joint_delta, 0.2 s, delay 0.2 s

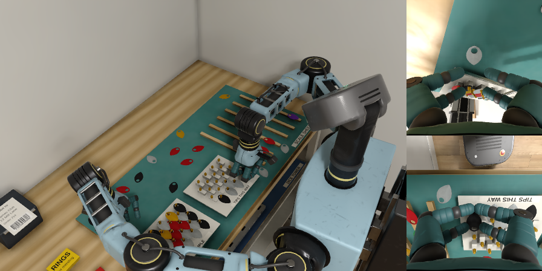R joints 88 55 -89 135 90 -91 -4, 327 -152 39, -3 0 -100, 10 99 -1, 0, tips 19 -7 108, 19 7 108, -19 16 109, -19 -17 109. L joints 90 28 -95 56 -67 100 -35, 524 178 40, -38 -18 -91, 43 -90 0, 28, tips 19 22 109, 19 -22 109, -19 -22 109, -19 22 109. Torso joints 637. Base. Camera 6 647 1023, 37 -62 -69, -87 -50 -2

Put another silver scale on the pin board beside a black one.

R492500495502492506503501t500501500i500500500m500498499r500502499 L500500500501500500500501t500500500i500500500m500500500r500500500 B500500500
